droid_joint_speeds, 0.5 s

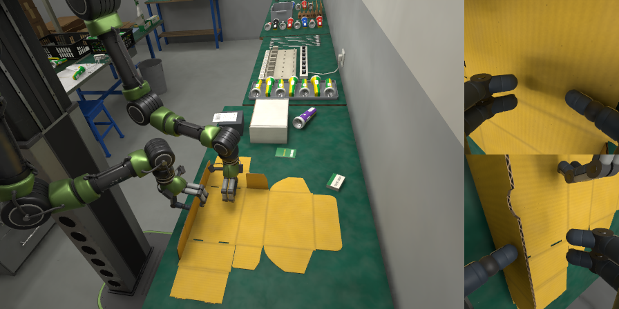R joints -38 -17 112 2 -99 38, 368 -57 84, 59 -1 -81, 81 0 59, 47, tips 0 -32 129, 12 32 131, -12 32 131. L joints -19 4 83 -10 -90 -71, 457 41 19, 0 -48 -87, 1 87 -48, 47, tips 0 32 129, 12 -31 131, -12 -31 131. Torso joints 718. Base. Camera 666 -632 796, -20 75 -63, 98 18 -11

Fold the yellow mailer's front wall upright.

[0.16, 0.21, -0.29, 0.07, -0.08, -0.15, 0.65, 0.000, -0.003, 0.003, 0.000, 0.000, 0.000, 0.000, 0.000, 0.000, 0.00, 0.00, 0.00, 0.00, 0.00, 0.00, 0.53, 0.000, 0.000, 0.000, 0.000, 0.000, 0.000, 0.000, 0.000, 0.000, 0.000, 0.000, 0.000, 0.000]
